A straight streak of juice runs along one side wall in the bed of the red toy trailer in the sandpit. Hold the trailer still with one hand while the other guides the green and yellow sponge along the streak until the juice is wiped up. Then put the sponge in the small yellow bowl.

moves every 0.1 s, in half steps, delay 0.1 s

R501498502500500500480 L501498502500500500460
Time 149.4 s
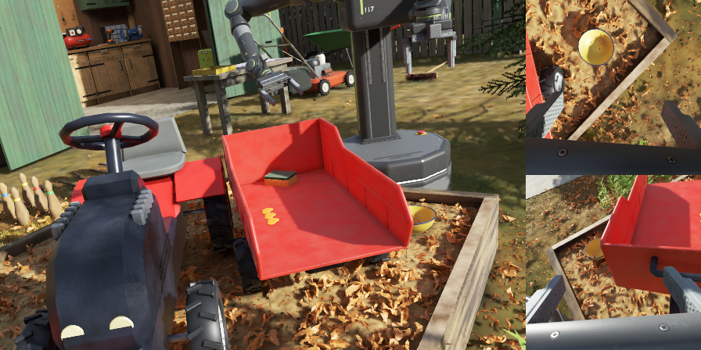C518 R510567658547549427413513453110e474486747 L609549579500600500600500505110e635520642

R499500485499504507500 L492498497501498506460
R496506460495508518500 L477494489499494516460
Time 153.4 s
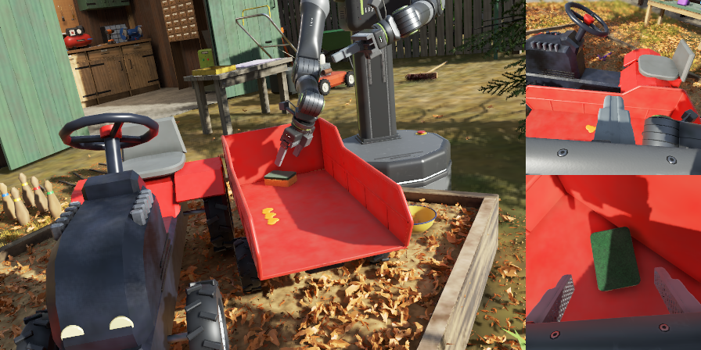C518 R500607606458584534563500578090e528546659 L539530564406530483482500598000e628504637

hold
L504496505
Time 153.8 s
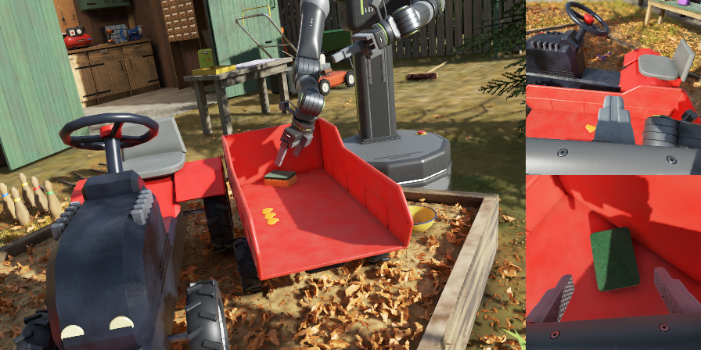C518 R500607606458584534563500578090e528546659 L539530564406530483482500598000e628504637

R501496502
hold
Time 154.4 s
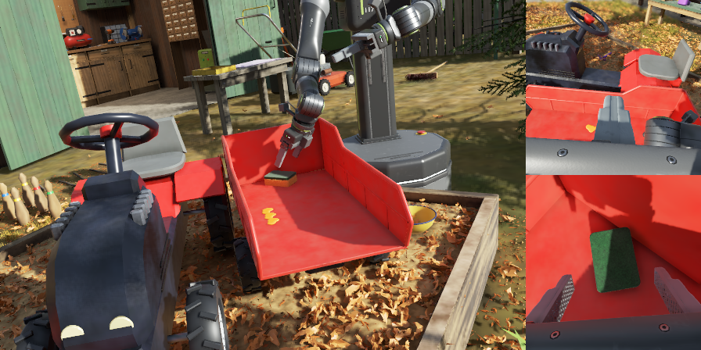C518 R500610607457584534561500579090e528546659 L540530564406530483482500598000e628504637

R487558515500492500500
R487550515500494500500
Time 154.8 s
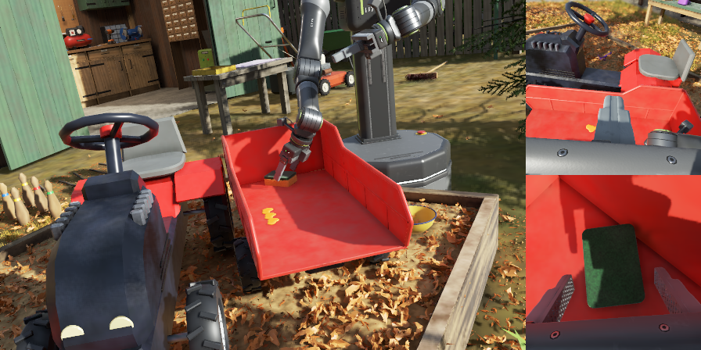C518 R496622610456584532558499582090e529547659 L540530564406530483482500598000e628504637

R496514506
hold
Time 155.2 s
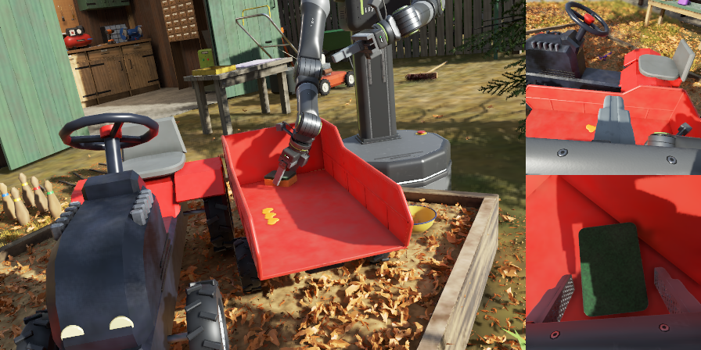C518 R496625610456584532558500582090e530546658 L540530564406530483482500598000e628504637

R501498502500500500460
R501496502500500500460
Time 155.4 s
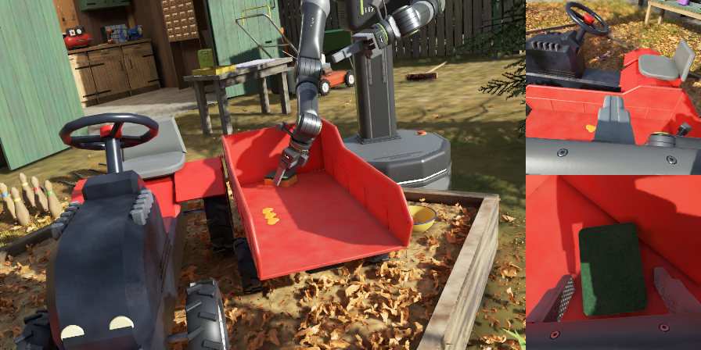C518 R496625611456584532558499582090e530546658 L540530564406530483482500598000e628504637

R501496502498500501460
R501496502498500501471
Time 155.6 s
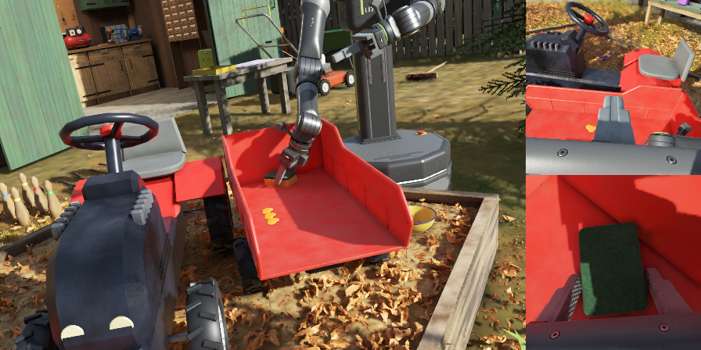C518 R496625610456584532558499582066e530546658 L540530564406530483482500598000e628504637

R501498502500500500500
hold
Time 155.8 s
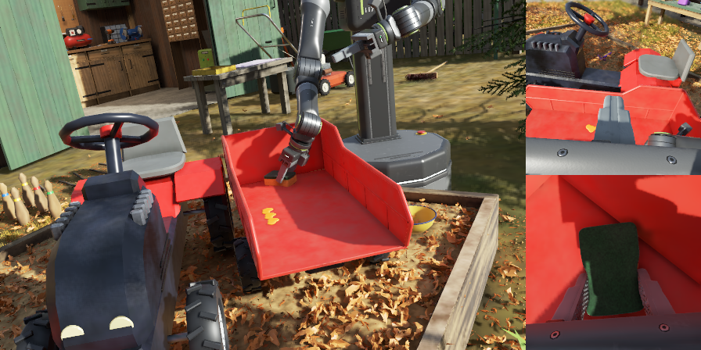C518 R496625610455584531558500582051e530546659 L540530564406530483482500598000e628504637

hold
hold
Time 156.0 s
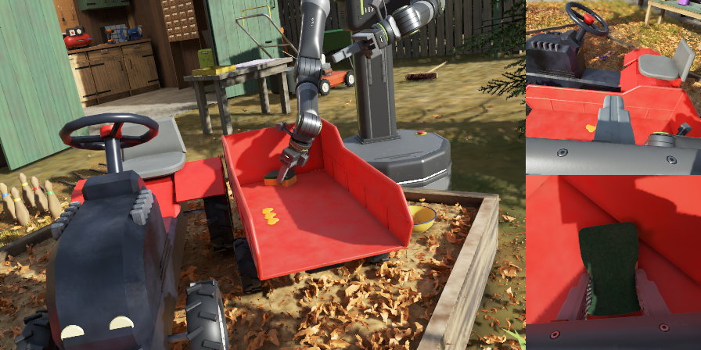C518 R496625610456584532558500582045e530546658 L540530564406530483482500598000e628504637

hold
hold
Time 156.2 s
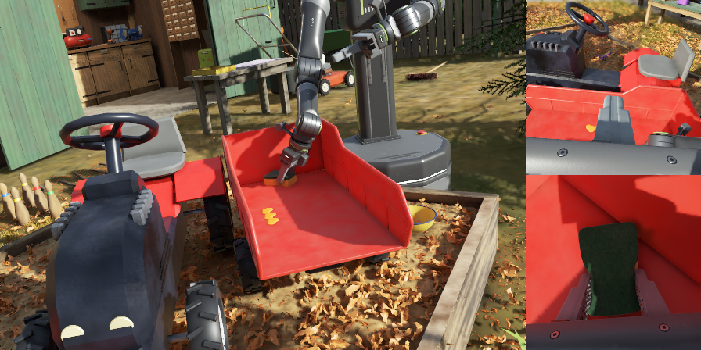C518 R496625610456584532558500582045e530546658 L540530564406530483482500598000e628504637

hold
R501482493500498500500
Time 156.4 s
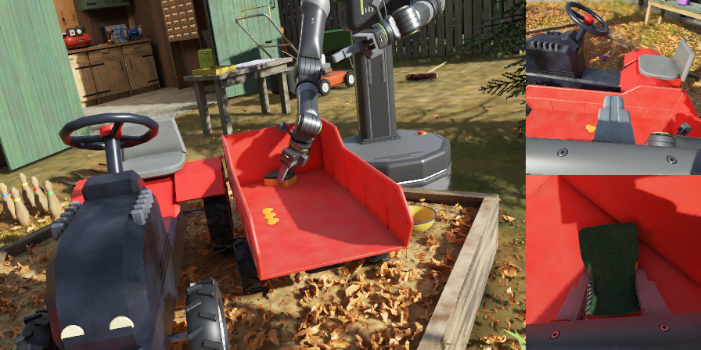C518 R496625610456584532558500582045e530546658 L540530564406530483482500598000e628504637

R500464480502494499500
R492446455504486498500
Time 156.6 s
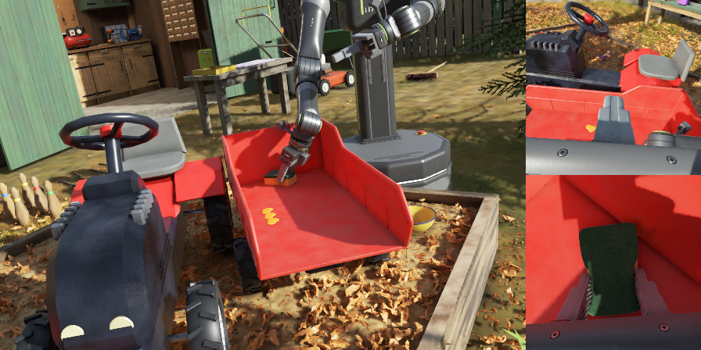C518 R496622609455584531557499582045e530546658 L540530564406530483482500598000e628504637

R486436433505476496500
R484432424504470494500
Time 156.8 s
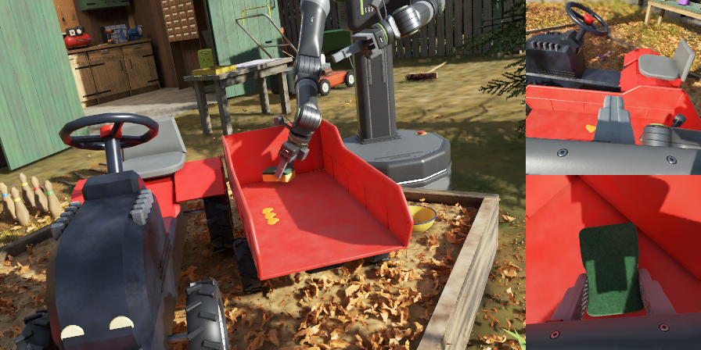C518 R494616603454584530551497586054e529544656 L540530564406530483482500598000e628504637

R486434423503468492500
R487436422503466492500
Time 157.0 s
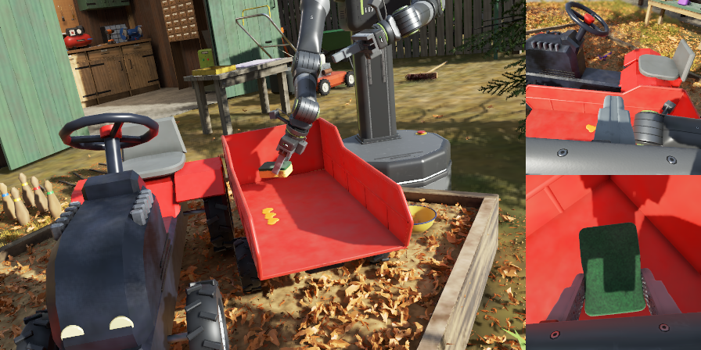C518 R493610594453585526540495591060e528540651 L540530564406530483482500598000e628504637

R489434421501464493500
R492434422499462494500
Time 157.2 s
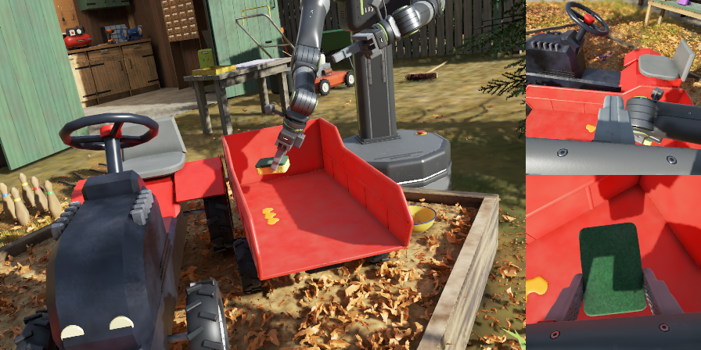C518 R491603585453586520528492596062e528535645 L540530564406530483482500598000e628504637

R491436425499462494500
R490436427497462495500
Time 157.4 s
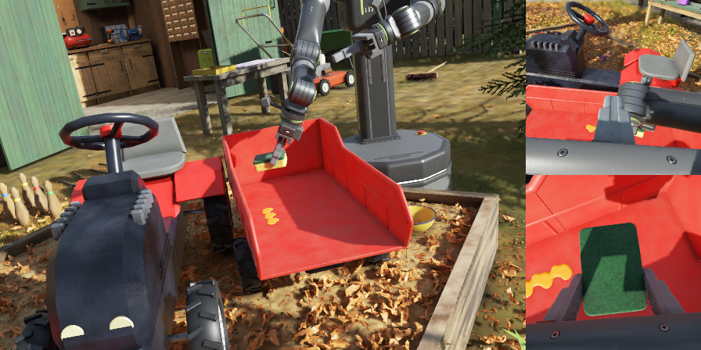C518 R490596577453587513513492599064e528530641 L540530564406530483482500598000e628504637

R492434426496462495500
R493434430496462497500
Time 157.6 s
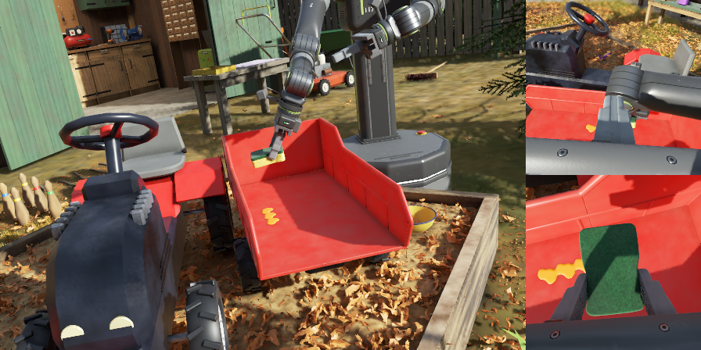C518 R489589568453588506498493600047e527525636 L540530564406530483482500598000e628504637

R494432432496462500500
R495434434494462501500
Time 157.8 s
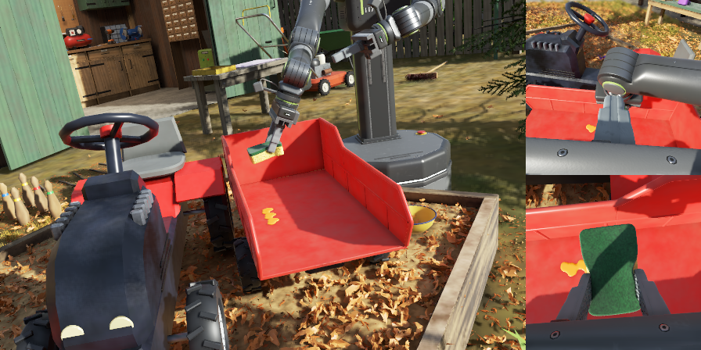C518 R488582560454589498484494599045e527520633 L540530564406530483482500598000e628504637

R494434436494462501500
R495432438493462503500
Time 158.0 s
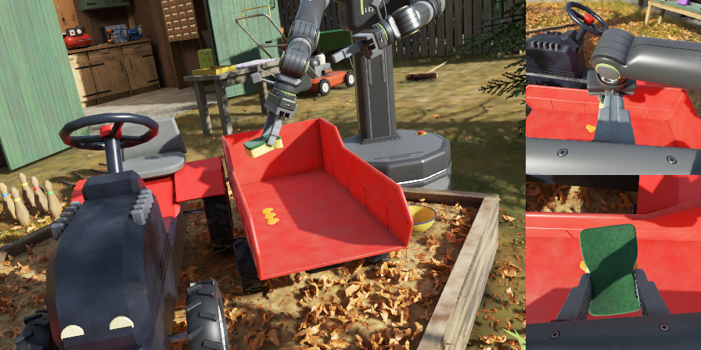C518 R488576552455589489470496595045e527515630 L540530564406530483482500598000e628504637

R496434440491464504500
R498442450494468505500
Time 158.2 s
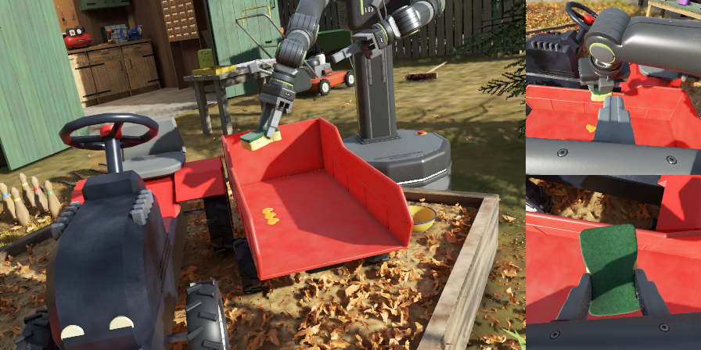C518 R487569545456588481456498590045e527510627 L539530564406530483482500598000e628504637

R500450462494474505500
R501462475494482505500
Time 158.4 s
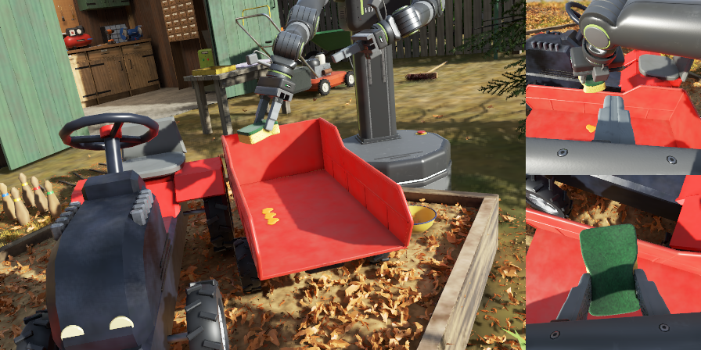C518 R486563539457586474446499584045e527504624 L539530564406530483482500598000e628504637

R500474487495488504500
R503484496
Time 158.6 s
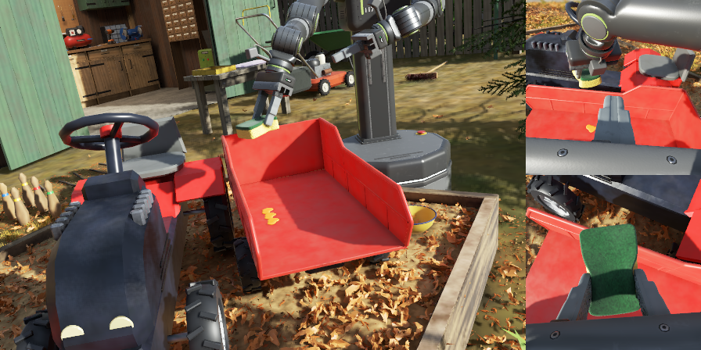C518 R486560536457585469441500581045e527502624 L539530564406530483482500598000e628504637

R503492505
hold
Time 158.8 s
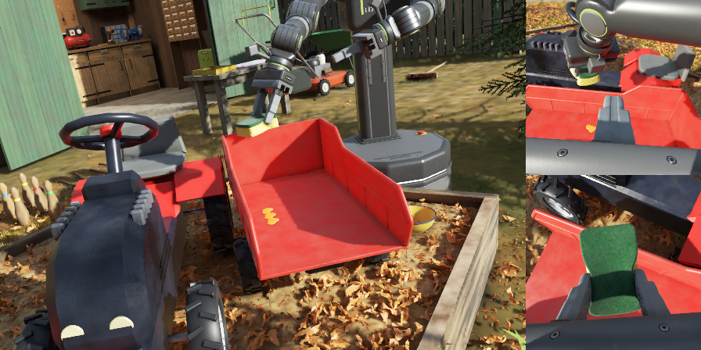C518 R486559535457585468440500580045e527500623 L539530564406530483482500598000e628504637

hold
hold
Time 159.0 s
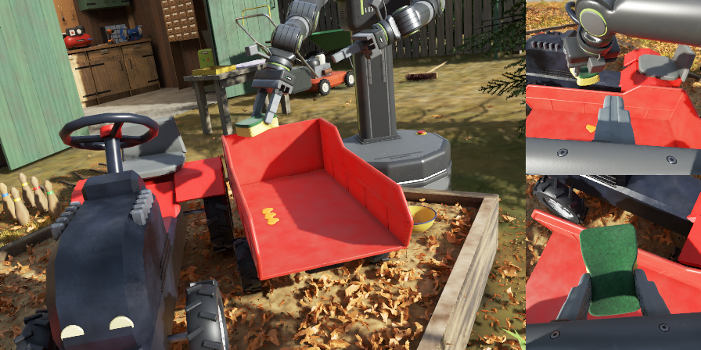C518 R486559535457585468440500580045e527500623 L539530564406530483482500598000e628504637

hold
R503500507e504494494 L503500507e500498496
